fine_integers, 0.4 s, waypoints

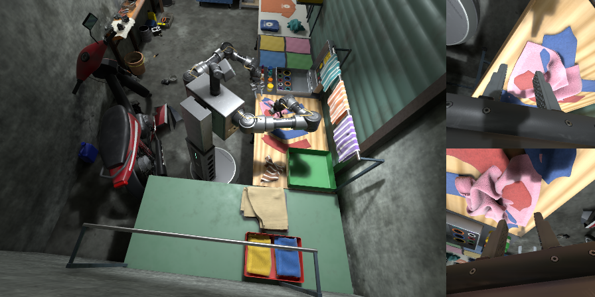R 480 -221 946, 33 32 -89, -94 23 -27, 42. L 566 -9 896, -5 -39 -92, 86 -48 16, 41. Base. Camera -589 -667 2278, 36 32 -88, 70 -72 2
47978,-22088,94570,-17042,20450,491,4166,56552,-890,89571,24315,13791,-3478,4118,0,0,0

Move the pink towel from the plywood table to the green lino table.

47026,-18824,92970,-16542,21495,822,4172,57784,-4440,86171,25557,12699,-4367,4118,-16,0,1
